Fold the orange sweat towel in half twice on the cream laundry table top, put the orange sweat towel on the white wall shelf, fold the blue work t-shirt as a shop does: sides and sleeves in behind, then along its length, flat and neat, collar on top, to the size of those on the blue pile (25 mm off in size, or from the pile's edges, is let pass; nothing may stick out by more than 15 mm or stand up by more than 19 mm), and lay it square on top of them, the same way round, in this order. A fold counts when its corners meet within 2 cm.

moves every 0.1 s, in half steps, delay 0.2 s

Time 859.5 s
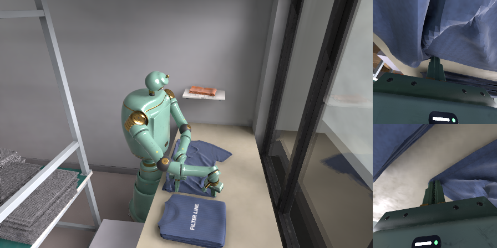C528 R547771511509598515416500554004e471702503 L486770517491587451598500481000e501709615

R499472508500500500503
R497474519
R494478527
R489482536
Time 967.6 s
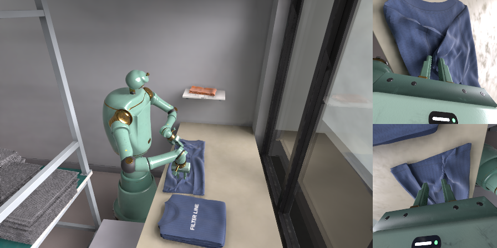C528 R495748524503598517401500517032e426693489 L493767643561577517570458442019e471712705

L482478499
L477474495501498504500
L474468490502492512500
L473466482503488518504e487528466
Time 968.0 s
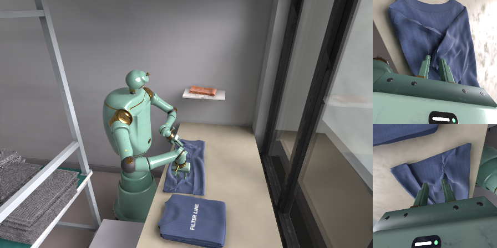C528 R495748524503598517401500517032e426693489 L490763643560578517570458442025e469714705

L480466473503486520500e514508456
L487468468499486520500e559464449
L495472466497484519500e578438450
L501474467496482517503e566438456
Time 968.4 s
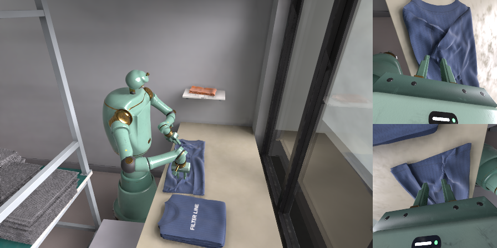C528 R495748524503598517401500517032e426693489 L485756638548585523580469448029e473714696

L509474464494482517500e549448459
L513476462495482519500e537456464
L517480463494484517500e528462468
R500500500 L521484465494486513500e523470474
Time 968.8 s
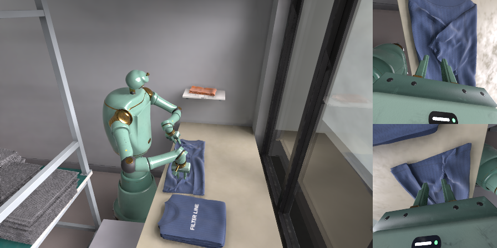C528 R495748524503598517401500517032e426693489 L486751631533591525589478460032e484702687

L518488471494490511500e516478482
L513492480495492507500e510484486
L507496491499496504500
L502498498
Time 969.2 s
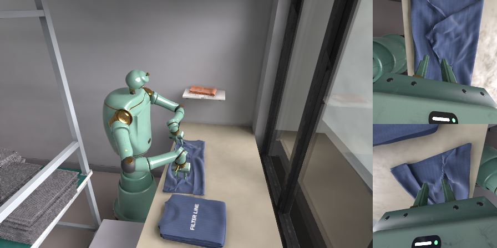C528 R495748524503598517401500517032e426693489 L490748624522595524594486469032e488697683

hold
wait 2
R500500502 B500500499
R503500504 B500500498
R505498505500498500500 B500500496
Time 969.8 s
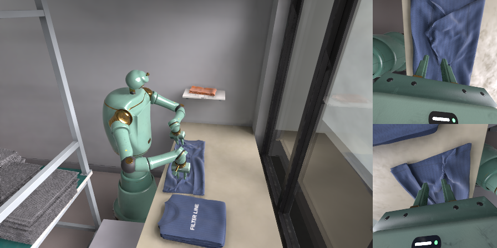C528 R495748524503598517401500517032e426693489 L491747623521595524594487470032e489696682

R505498509 B501501494
R508500511500496500500 B501501492
R510500513500496500500 B501500490
R510498515500496500500 B501500489
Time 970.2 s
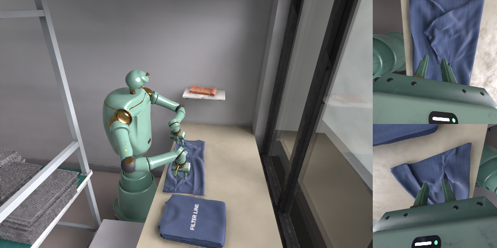C528 R495748524503598517401500516032e426694490 L491748622521595524594487468032e490696681

R511498517500494500500 B502501487
R513500520500494500500 B502501485
R517500522500494500500 B502501484
R518500524500494498500 B502501483
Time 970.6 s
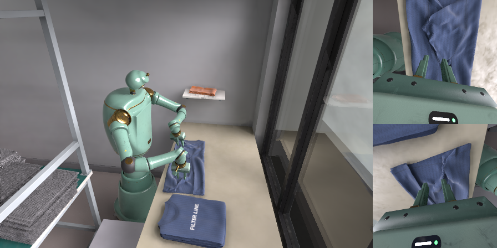C528 R495748524503598517401500517032e425695491 L492748618522595523593487465032e493696677

R518498524500492498500 B502501482
R518498526500492500500 B502501481
R520498527500492500500 B503502479
R520500529500492500500 B503502478
